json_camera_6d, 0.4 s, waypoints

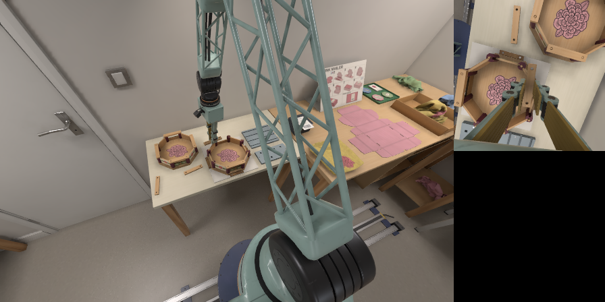R -80 -72 943, -2 64 77, -48 -68 55, 19. Camera 807, 0 -63 -78
{"arm": {"position": [-0.080, -0.072, 0.943], "rotation": [-0.876, 0.362, -0.319, -0.482, -0.679, 0.554], "gripper": 0.019}}

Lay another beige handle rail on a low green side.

{"arm": {"position": [-0.031, -0.105, 0.980], "rotation": [-0.929, 0.288, -0.232, -0.370, -0.721, 0.586], "gripper": 0.000}}
